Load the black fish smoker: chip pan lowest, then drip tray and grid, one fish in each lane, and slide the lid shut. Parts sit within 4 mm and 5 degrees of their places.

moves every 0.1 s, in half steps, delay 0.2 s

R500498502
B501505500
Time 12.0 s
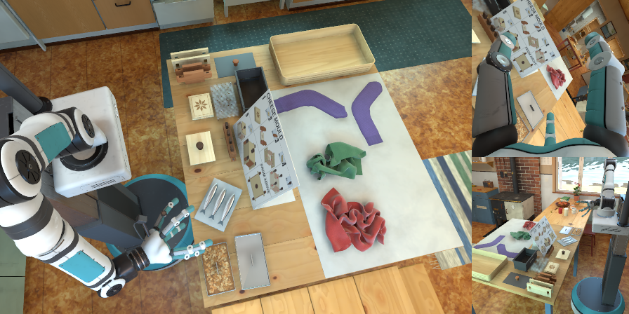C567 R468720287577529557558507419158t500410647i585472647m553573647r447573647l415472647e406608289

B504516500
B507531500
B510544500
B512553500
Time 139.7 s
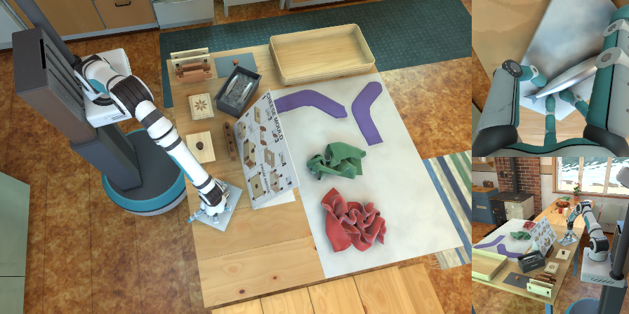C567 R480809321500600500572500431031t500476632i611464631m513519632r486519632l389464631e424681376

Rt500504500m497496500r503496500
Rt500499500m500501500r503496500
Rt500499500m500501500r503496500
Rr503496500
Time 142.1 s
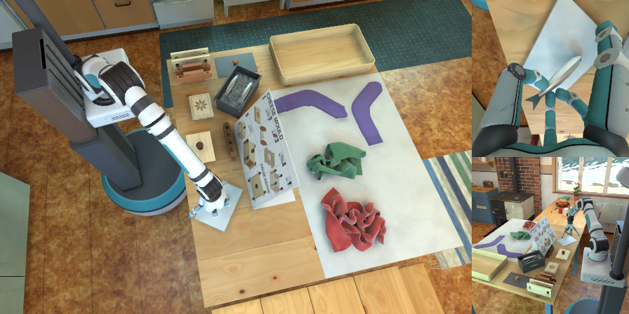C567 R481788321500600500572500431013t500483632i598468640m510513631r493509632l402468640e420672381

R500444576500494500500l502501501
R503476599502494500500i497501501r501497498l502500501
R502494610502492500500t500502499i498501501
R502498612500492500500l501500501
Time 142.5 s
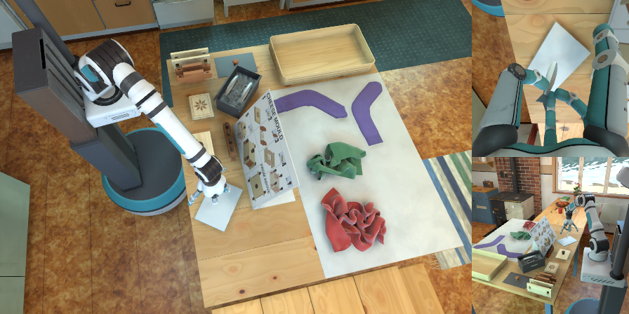C567 R481773333501600499574499433012t500483632i595469642m509512631r494509632l405469642e414660390

R502498612500492500500
R504498610502492500500
R505498608502490500500
R509498609500490500500
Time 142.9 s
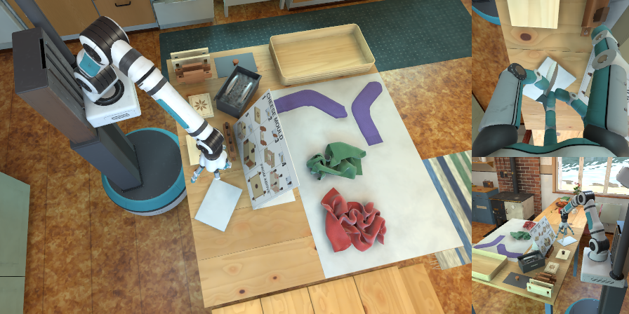C567 R482773356500600499578499437012t500483632i594470643m509512631r494509632l406469643e412653401

R511498610500492500500
R513498610502492500500
R515498609502492500500
R519498608502492500500
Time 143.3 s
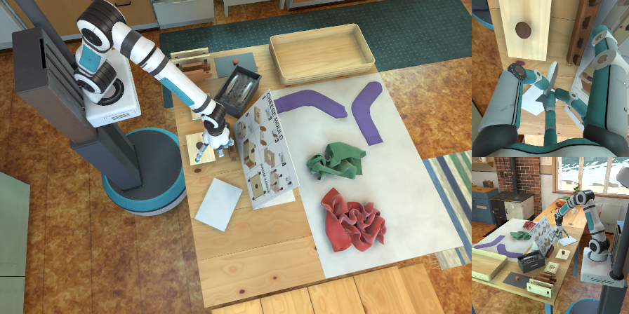C567 R484773380500600499582499443012t500483632i594470643m509512631r494509632l406469643e410649411

R522498606502492500500
R522498606502490499500
R524498605502490499500
R528498605500492500500
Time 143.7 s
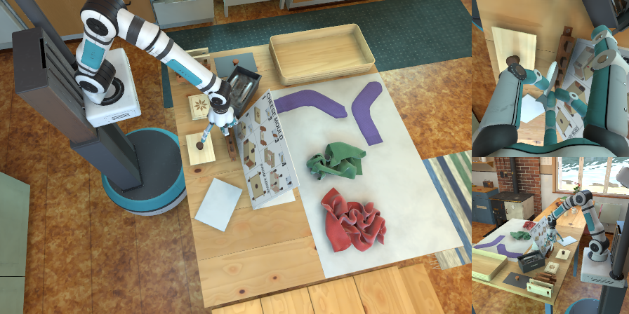C567 R489773403500600499585500448012t500483632i594470643m509512631r494509632l406469643e410647420

R531500604500492500500r501497499
R531500604502492500500i501500499m500500501r501500500l499500499
R531498602502492499500i502499499r501500500l498499499
R531500602502492499500t500499502i519494486m500501502r500501502l481494486
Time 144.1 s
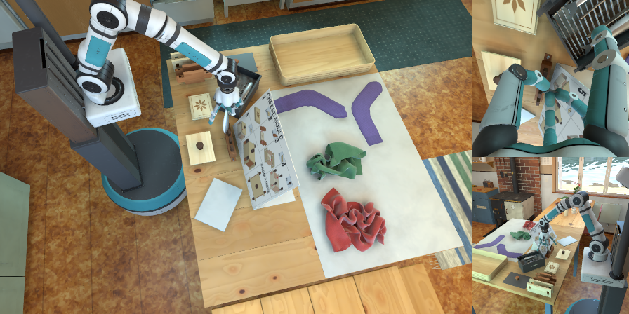C567 R495773426500600499589500454010t500485631i594470643m509512631r494507631l406469643e414648428

R530504600502492499500t500503502m498498501r502498502
R526510590502492500500m497497501r502497502
R519518566500494500500t500505500i506498495m497496500r504495502
R513524540t500505500m497496500
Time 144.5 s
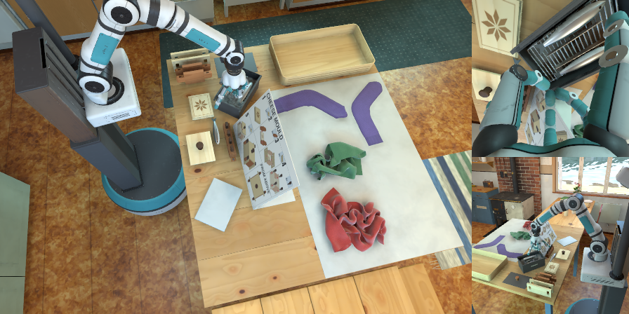C567 R502774448500600499591500459009t500486633i609465632m509512633r495507633l391464632e419652436

R506518518502498499500t500505500m496495499
Rt500505500r502499500
Rt500506499m495494500
Rt500502498m497498497r503498498l500500501
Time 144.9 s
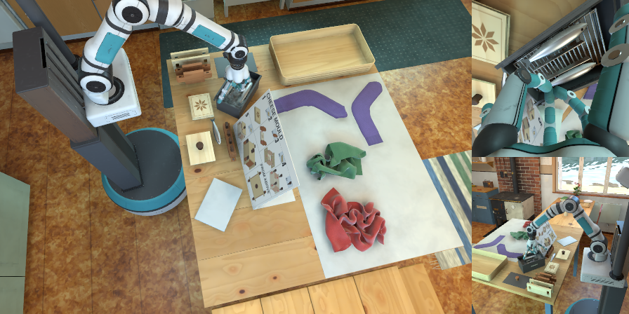C567 R504778456500600500592500461001t500491633i613463629m507509634r496503636l388463629e423655440

Rt500503497i496501504m496496496r504497497l503501503
Rt500503497i494502505l505502504
Ri494502505l506502505
Rr503497497l506502505
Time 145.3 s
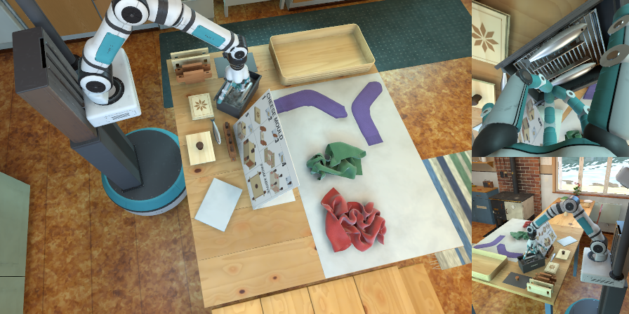C567 R504778456500600500592500461000t500492633i612464630m507507635r496503636l389464630e423655440

Ri495502504m497497497
Rl504501503 B496500500
Ri496501503r503498497l504501503 B485502500
Rm497497497 B470503500
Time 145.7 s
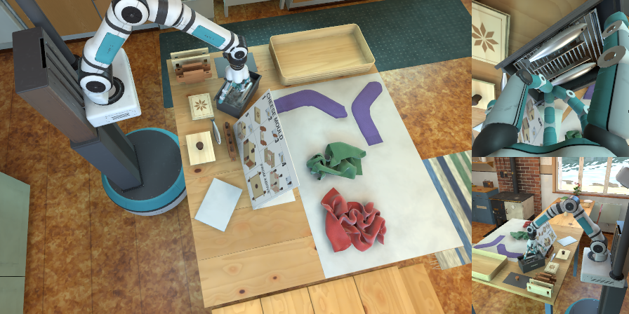C567 R504778455500600500592500461000t500492634i605466636m507507635r496503636l395466636e423655440

B460504500
Rt500503498i499500501m497497497 B461504500
B472503500
Rt500502497r503498497
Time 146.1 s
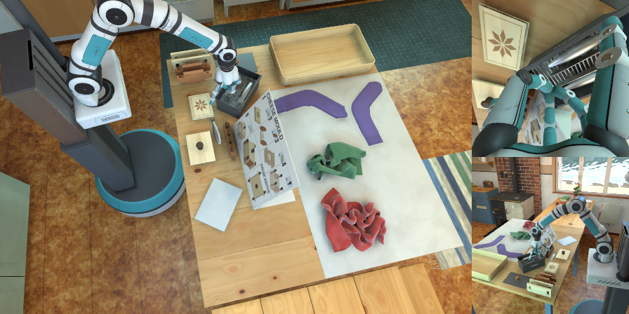C567 R491778452500600500592500461000t500492633i602467638m507506634r495504636l398467638e412655438

hold
Ri500500499
R500500500t500502498i501500499
Ri500500499
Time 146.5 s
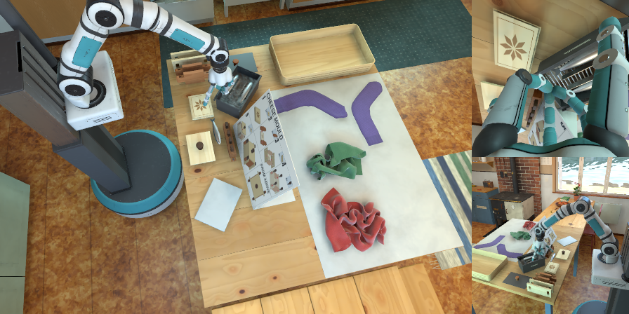C567 R487778452500600500592500461000t500492633i602467638m508506634r495504636l398467638e406655436

Ri500500501m497498497
R499498498i499500500r502498498
hold
Ri503499497m498498498
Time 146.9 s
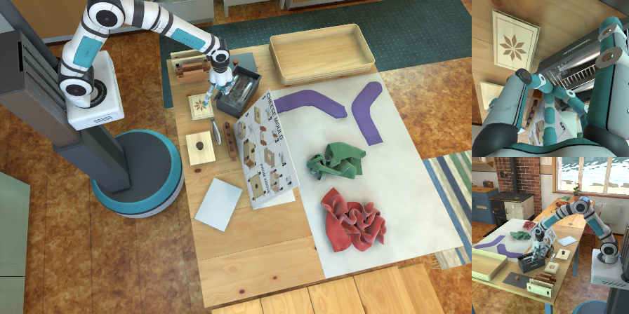C567 R487778452500600500592500461000t500492633i603467638m508506634r495503635l398467638e406655436

hold
hold
Rt500496503i505499497m501503503r499504503l502501501
Rt500478513i499500500m513519513r486522513l506502503
Rt500448519i491503505m529541518r470544517l511504506
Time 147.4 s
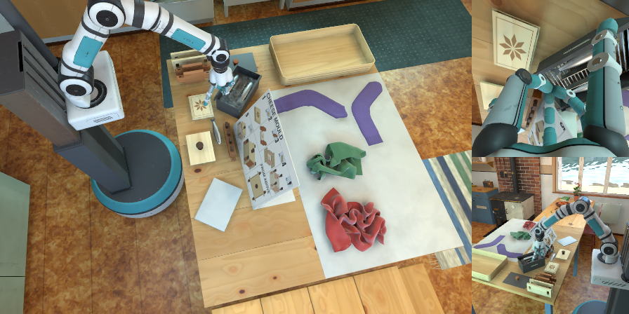C567 R487778452500600500592500461000t500492633i601467639m508506633r495503635l398467638e406655436

Rt500436514i487504507m538554513r458559510l513504507
Rt500445503i486505507m531545503r468544503l511504506
Rt500467496m520529495r478531494
Rt500481494m511517494r489516494
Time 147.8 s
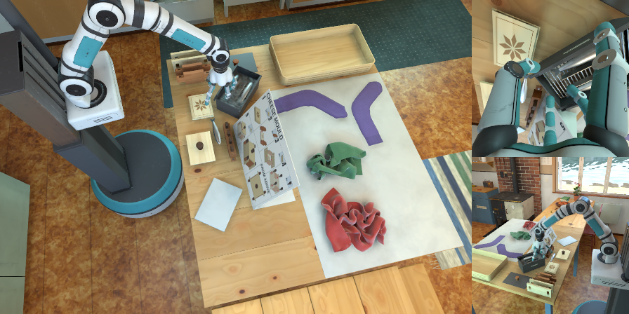C567 R487778452500600500592500461087t500446652i595469642m532540652r470541653l408470643e406655436

Rt500491497m506510497
hold
hold
R490496483497506503500m499500500
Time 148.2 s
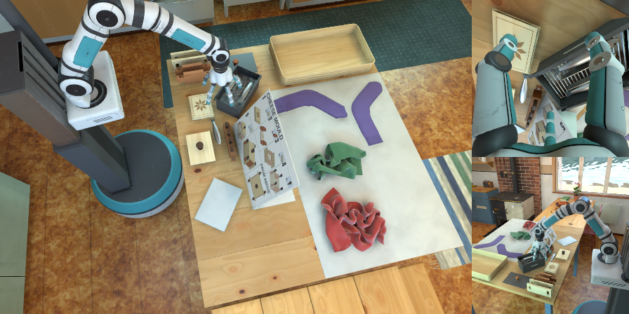C567 R487778452500600500592500461158t500411647i586472647m553571647r448572647l414472647e406655436

R482492465494512507500
R473488448491518510500
R468488437488522514500
R465488432486526515500
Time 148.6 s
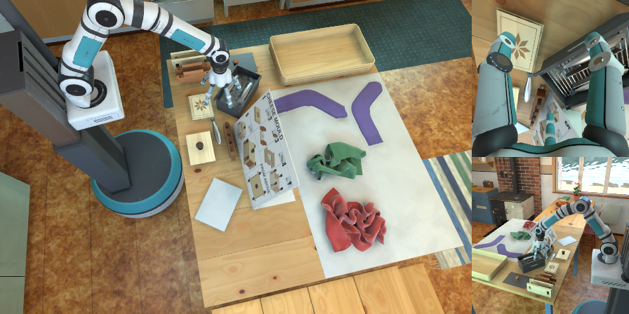C567 R485778448498600498590501457158t500410647i586472647m553572647r447573647l414472647e405655436

R463490430486526515500
R463492431486526515500
R465496432486528517500
R466498434486528517500
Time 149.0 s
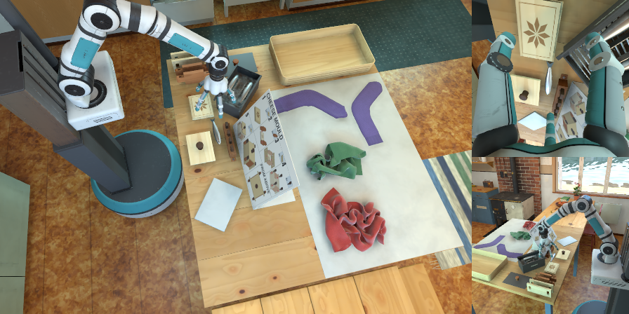C567 R478775434486599490581506442158t500410647i586472647m553573647r447573647l414472647e404654432

R466500436486526517500
R467500439486524515500
R472502444488522514500
R478502456491518512500
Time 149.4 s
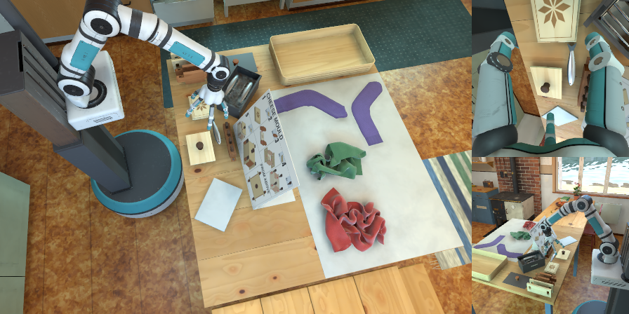C567 R470775420472595485567508426158t500410647i586472647m553573647r447573647l414472647e406655428

R483502469492514508500
R490500483
R495498495498502501500
hold
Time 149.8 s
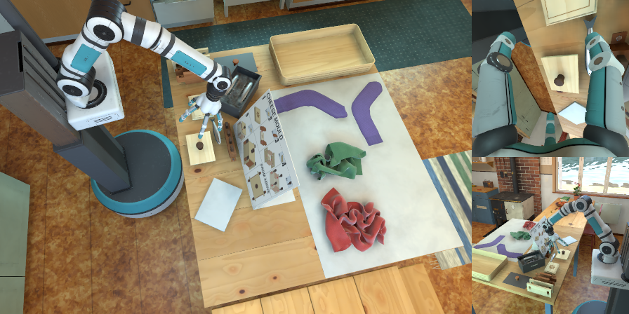C567 R465776411462591483555507417158t500410647i586472647m553573647r447573647l414472647e408657424

R498498500
hold
hold
hold
hold
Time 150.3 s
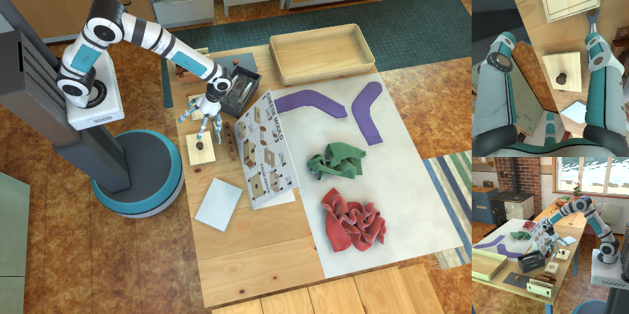C567 R465775410461590482554507416158t500410647i586472647m553573647r447573647l414472647e408657424

hold
R499500498
hold
R499498498
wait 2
R497522497500502500500
R497546495502502500500
R497560495502502500500
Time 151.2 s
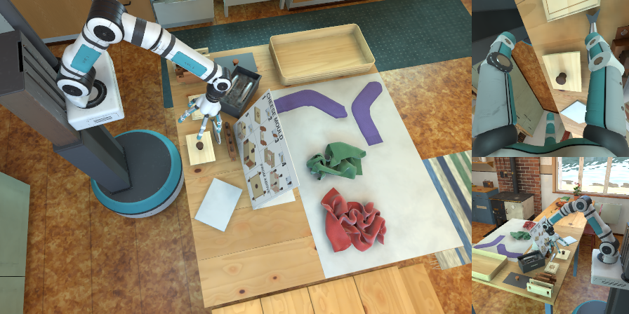C567 R465775410461590482554507416158t500410647i586472647m553573647r447573647l414472647e408657424

R499562496
R499560498500502500500
R499552498
R498538500
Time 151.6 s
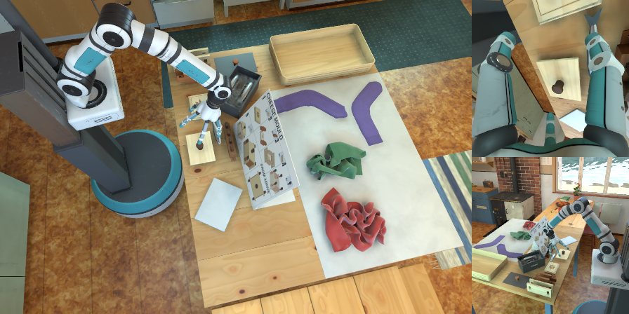C567 R465787409460590484553508415158t500410647i586472647m553573647r447573647l414472647e414662423

R498524500
R498516500
R499512498500498498500
R500506492500490498500
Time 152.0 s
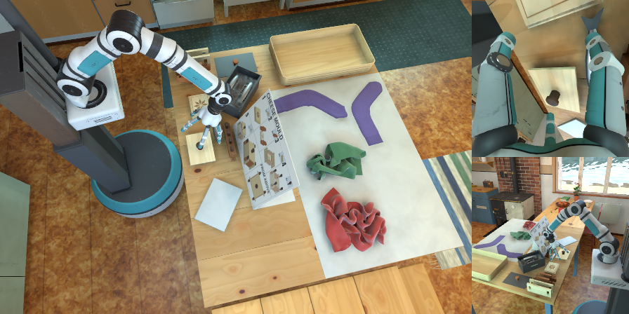C567 R465796409460590484552508415158t500410647i586472647m553573647r447573647l414472647e418667423

R499500485500480500500
R500500484500474500500m501500500
R500500484500472500500
R499500485500472500500
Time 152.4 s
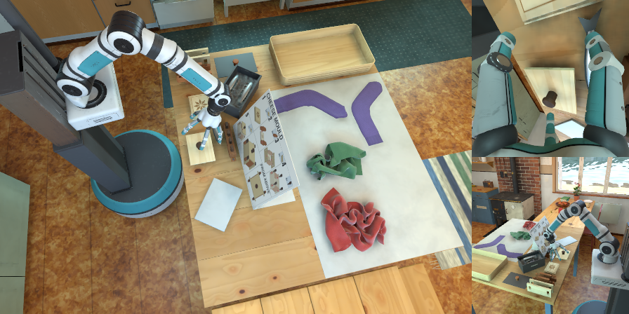C567 R465798407462591481558508419158t500410647i586472647m552573647r447573647l414472647e419667423

R501500488500474502500
R500500490500474502500m501499500
R499500494500472500500
R499500496500472500500
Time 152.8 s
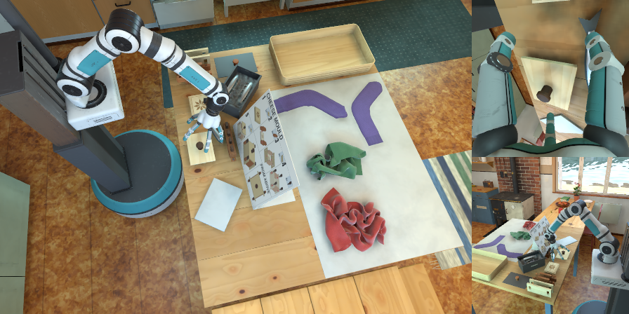C567 R466798404467591474573508433158t500410647i586472647m553574647r447573647l414472647e418666423

R499498496500474502500
R499498498500474502500
R500500500500472500500m500498500
R498498500500472500500
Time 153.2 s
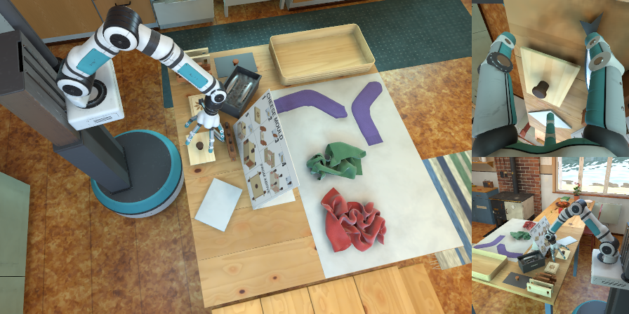C567 R466798402472591468585508449158t500410647i586473647m554574646r447573647l414472647e416664424

R498498500500474500500
R496500501500474500500
R496500501500474500500
R496498501500474500500
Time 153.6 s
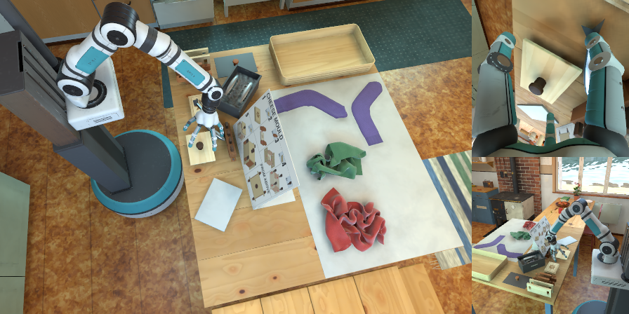C567 R466798402479591463594508467158t500410647i586473647m553572646r447573647l414472647e414662426

R498498501500474500500m500500501
R498498501500474500500
R498498500498476500500m499501500
R498498500498484500500
